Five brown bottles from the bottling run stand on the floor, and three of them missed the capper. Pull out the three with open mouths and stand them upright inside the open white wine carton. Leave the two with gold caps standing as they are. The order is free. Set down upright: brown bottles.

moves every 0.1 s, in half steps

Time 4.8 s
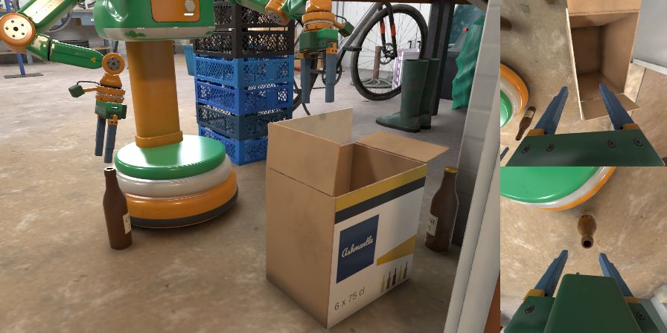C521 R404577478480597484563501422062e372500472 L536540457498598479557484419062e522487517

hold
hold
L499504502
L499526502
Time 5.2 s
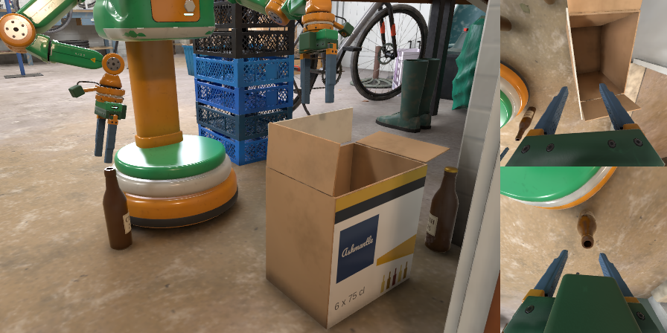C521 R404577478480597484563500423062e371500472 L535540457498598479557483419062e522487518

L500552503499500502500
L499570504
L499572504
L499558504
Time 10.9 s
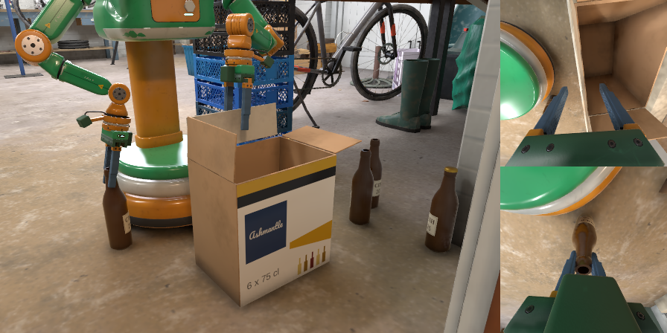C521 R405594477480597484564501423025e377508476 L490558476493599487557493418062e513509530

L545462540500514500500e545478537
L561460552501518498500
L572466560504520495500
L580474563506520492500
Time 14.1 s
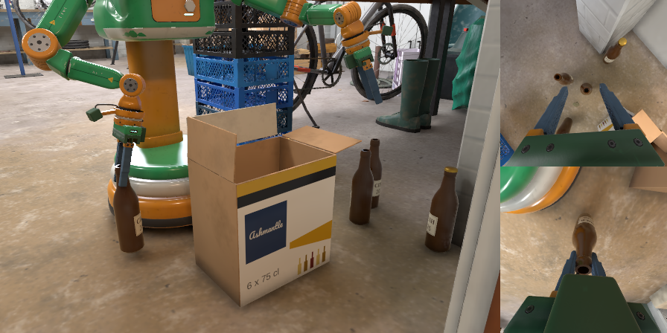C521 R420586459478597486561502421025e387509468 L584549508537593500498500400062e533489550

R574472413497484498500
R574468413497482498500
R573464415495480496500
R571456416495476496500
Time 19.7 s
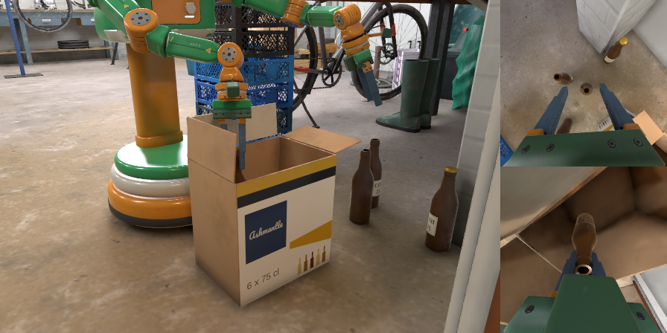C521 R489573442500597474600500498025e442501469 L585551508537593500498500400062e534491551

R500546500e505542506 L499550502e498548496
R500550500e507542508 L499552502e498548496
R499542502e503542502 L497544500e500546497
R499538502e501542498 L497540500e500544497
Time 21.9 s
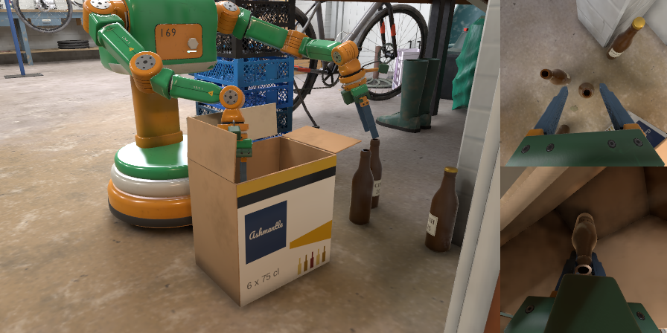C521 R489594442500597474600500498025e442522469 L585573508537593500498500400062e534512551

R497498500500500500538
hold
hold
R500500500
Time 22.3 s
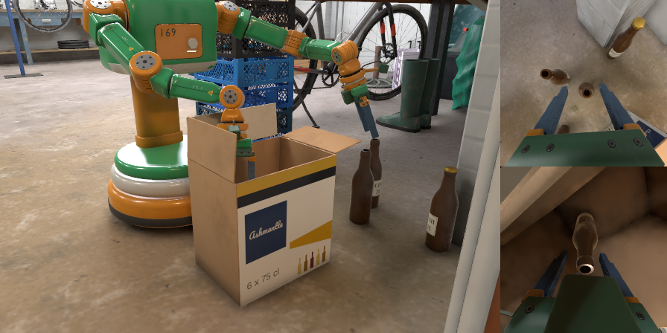C521 R489594442500597474600500498063e442522469 L584573508537593500498500400062e533512550

hold
hold
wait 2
R497500500
R496500502
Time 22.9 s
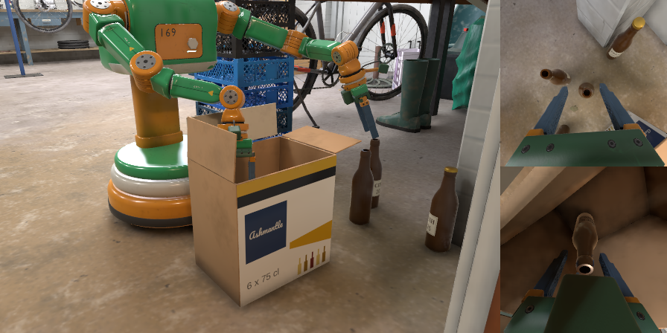C521 R489594442500597474600500498063e442522469 L584573508537593500498500400062e533512550

hold
hold
R499480514506504502500 L500520497
R501460526512506504500 L501544496
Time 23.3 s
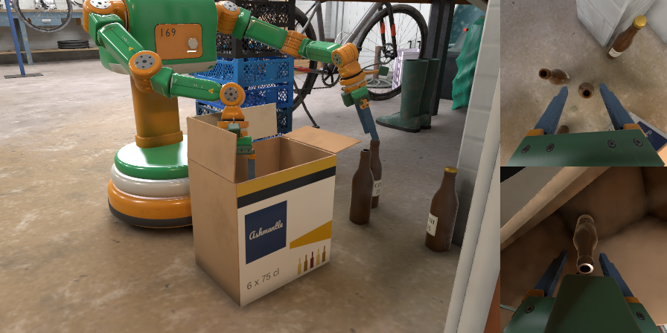C521 R489591444498597477600501496063e442522469 L585576508537593500499500400062e533512550

R505442529514510501500 L500566493
R509432527517514498500 L500574493
R511426518519518492500 L500570497
R514420511519520485500 L500560500
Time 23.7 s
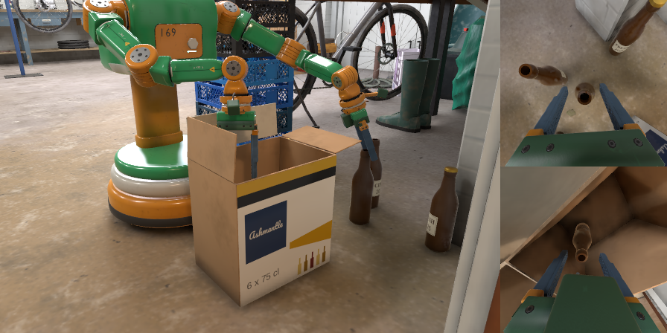C521 R491577448500599488599498486063e442518465 L585590507537593500499500400062e530518544

R514414501519522479500 L498546499
R512414494518522476500 L498532499498500499460
R508416489517524475500 L500516500498500499460
R505418484515524474500 L499504502501500498460
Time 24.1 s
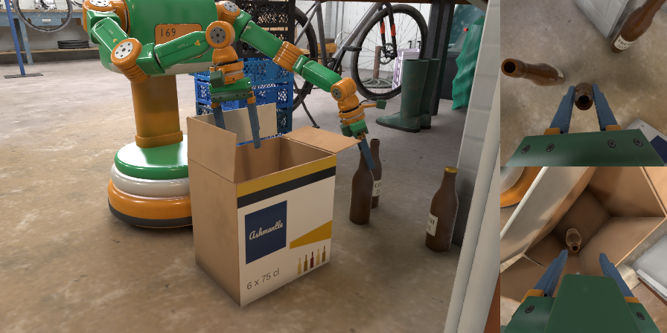C521 R494560447517599499594484469063e437515459 L585596507537593499499500400026e528520539

R499420479513524472500 L499498502501500498467
R494422475512522471500
R488426473512524471500
R483432469512524471500 L498498499
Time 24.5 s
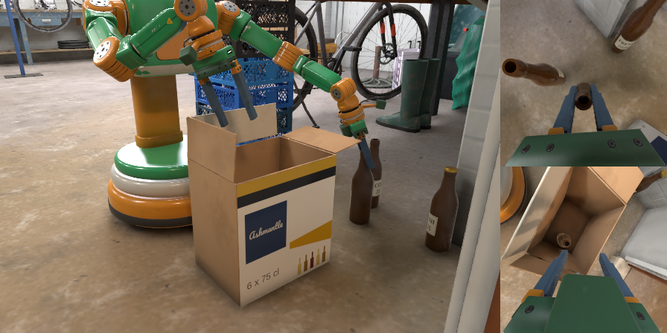C521 R493544441537593502582469452063e430513454 L585596507538593500499501400026e528520539

R475440466512526471500e448496476
R470446467512526474500e441496478
R461456468514526475500
R455468466515526477500
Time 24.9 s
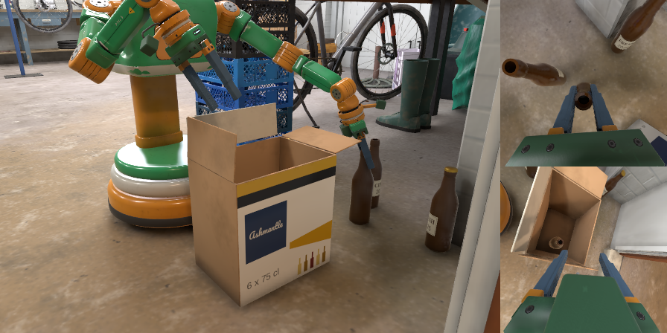C521 R486534435554584501565460435063e419514450 L585596507538593500499501400026e528520538

R450484467516528479500
R446500469518530483500
R441516472519530485500
R440530477521530486500
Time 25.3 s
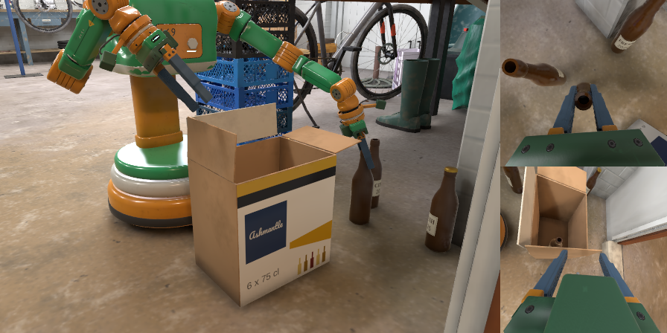C521 R475535429564577499544462419063e406519452 L585596507538593500499501400026e528520538

R441544485523530490500
R443556492523530493500
R447568500525530494500
R454574510526528492500
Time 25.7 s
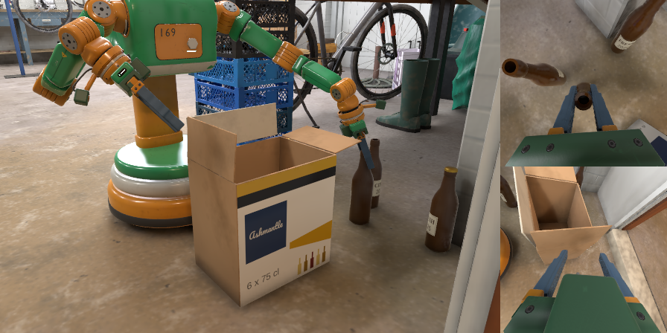C521 R464547428569572498523475406063e393527460 L585596507538593500499501400026e528520538

R460578520526528492500e461542561
R467576527523528493500
R473572532522528491500
R479564534522526491500
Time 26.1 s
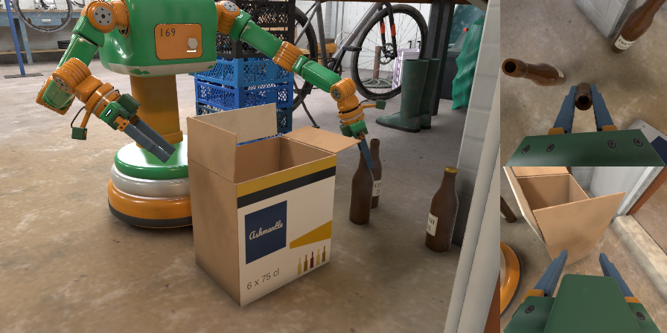C521 R458562433574567495503490401063e385535474 L585596507538593500499501400026e528520538

R486548532518524493500
R489536527512520494500
R493524522509514494500
R495514514505510496500
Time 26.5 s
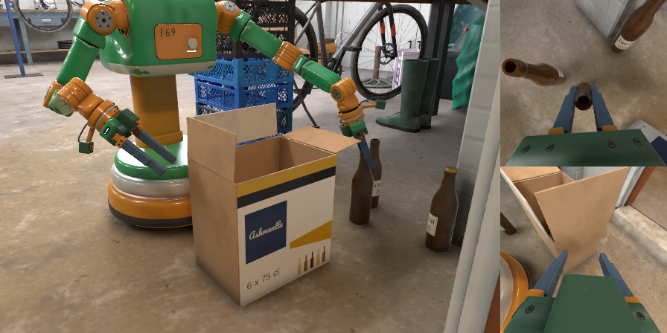C521 R456569439576564491489499401063e382539485 L585596507538593500499501400026e528520538

R497506508
hold
R500500500
hold
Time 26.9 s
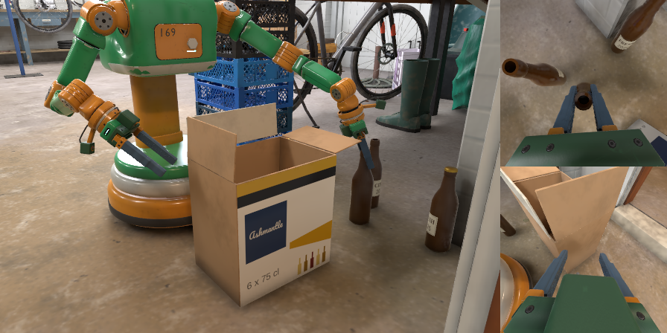C521 R456569439576564490488499401063e382539486 L585596507538593500499501400026e528520538

hold
hold
hold
R502500501501500498500 L500496500
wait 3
R497496500 L498492499
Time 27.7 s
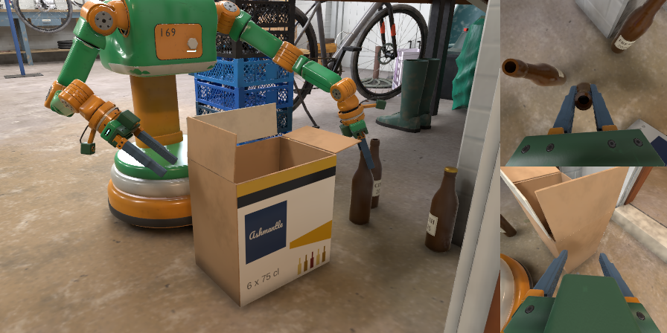C521 R456569439576564491488500401063e382539486 L585596507538593500499501400026e528520538

R497482500e503484500 L498478499e500480503
R500466500e504466501 L499460502e502462501
R500456500e503454500 L499450502e500452500
R499460502e501456498 L497450500e500456503
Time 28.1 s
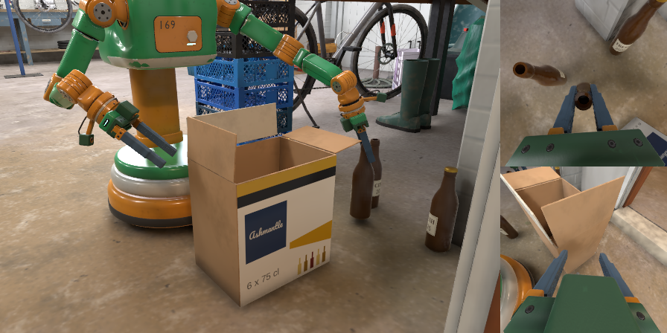C521 R456563439576564491488500401063e383533486 L585590507538593500499500400026e528514539

R499470502e501468498 L497462500e502466501
Re503486500 L499478502e498484496
Le501498496
hold
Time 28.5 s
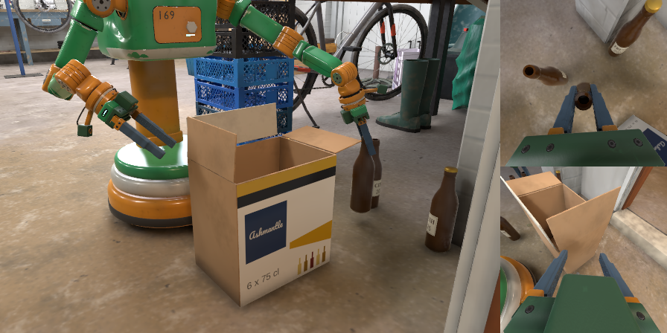C521 R456559439576564491488500401063e383529487 L585586507538593500499501400026e528510539

hold
hold
L502472491
L506448479
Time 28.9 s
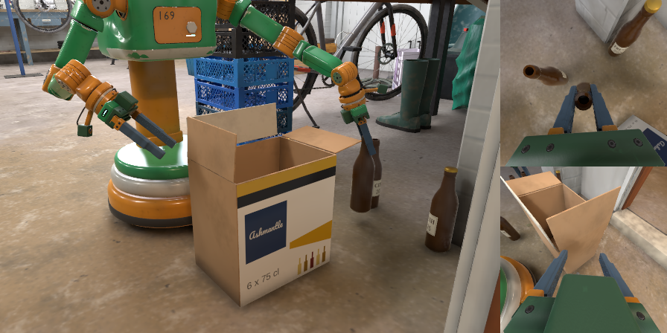C521 R456559439576564491488500401063e383529487 L585586507538593500499501400026e528510539

L508424466498502499500
L509410459498506499500
L510398454498510499500
L508394453497512500500
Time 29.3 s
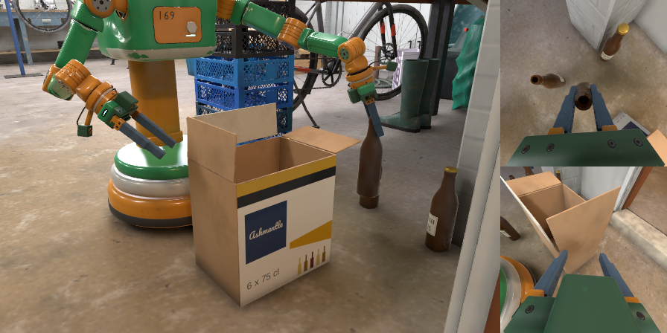C521 R456559439576564491488500401063e383529487 L587568499537593499495501400026e531503537

L505394451498514499500
L500394450498518499500
L492394451498524499500
L485394451498528499500
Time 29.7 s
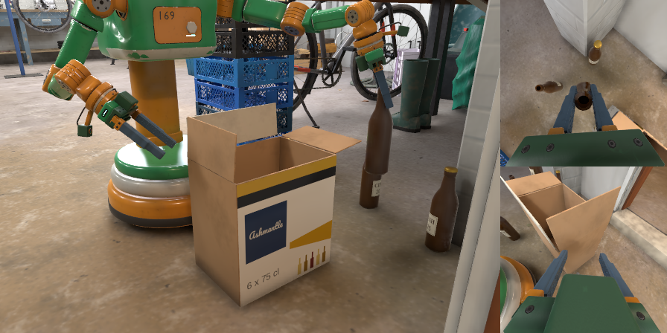C521 R456560439576564491488500401063e383529487 L588549490536593495484501401026e532493531

L476398452498532499500
L468400450498534499500
L460406454498536499500
L454416458498534499500
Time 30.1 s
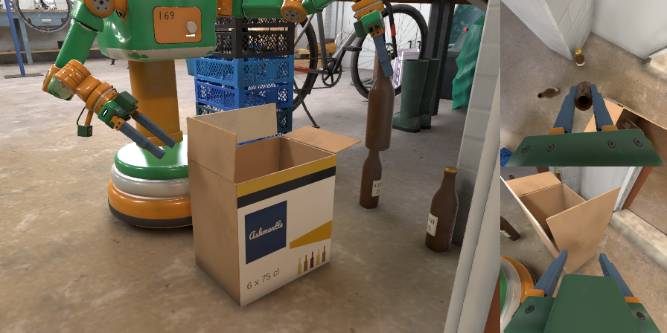C521 R456559439576564491488500401063e383529487 L583529480534593486462500407026e531484526

L454430465498532499500
L454442468498530499500
Re501502498 L449446468500530500500e493474492
L441446465500534500500
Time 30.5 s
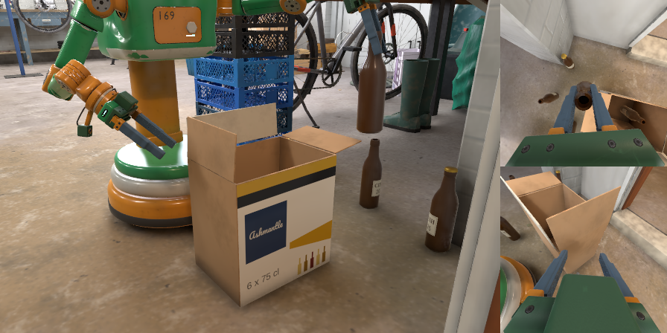C521 R456560439576564491488500401063e383529487 L572514471530593478440500420025e530479525

L437448467500538500500
L434456468498538499500
L433468469498538499500
L432478471498540499500
